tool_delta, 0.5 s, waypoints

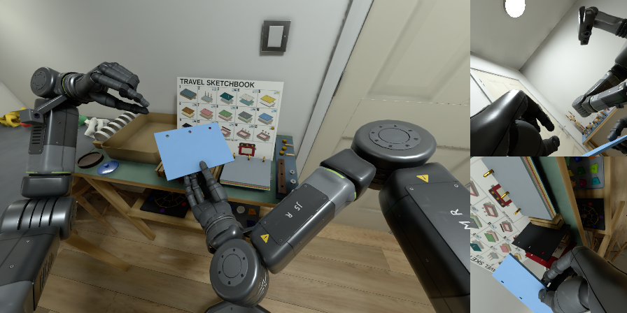R -79 274 255, -40 -46 79, -18 89 42, 0, tips 16 40 124, 22 54 125, 4 53 125, -13 50 121, -28 50 110. L -206 151 328, 85 52 -7, -49 82 29, 1, tips 15 -35 124, 16 -59 125, 6 -44 74, -10 -40 66, -21 -40 59. Base. Head 4 33. Camera 1259, -1 68 73, 100 1 0

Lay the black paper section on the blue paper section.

R510493488474529477500t500519492i498488495m501497499r501498499l500500500 L479514545461492503501t500500500i500500500m500500500r500500500l500500499 B500500500
